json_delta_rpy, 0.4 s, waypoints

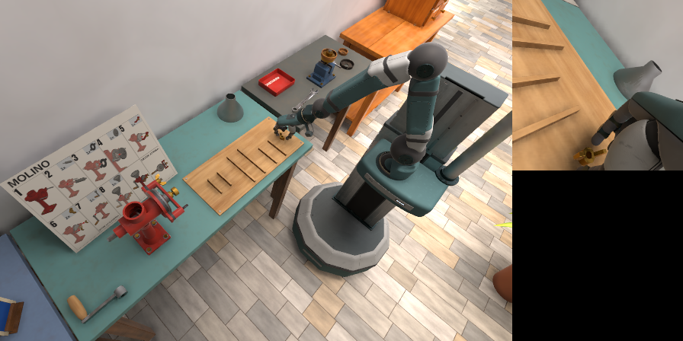R 234 -422 19, -1 -2 -100, 37 -93 1, 18, tips 15 24 125, 15 70 125, 6 43 74. Base. Camera 943 3 944, -44 -34 -83, -70 71 9

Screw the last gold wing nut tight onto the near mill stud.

{"arm": {"position": {"x": 0.0, "y": 0.0, "z": -6.1}, "rotation": {"roll": 0.0, "pitch": -0.1, "yaw": 0.1}, "grip": 0.00, "thumb": {"thumb_x": -0.1, "thumb_y": 9.4, "thumb_z": -0.2}, "index": {"index_x": 0.1, "index_y": -6.9, "index_z": 0.1}, "middle": {"middle_x": -0.1, "middle_y": 0.4, "middle_z": -0.3}}}
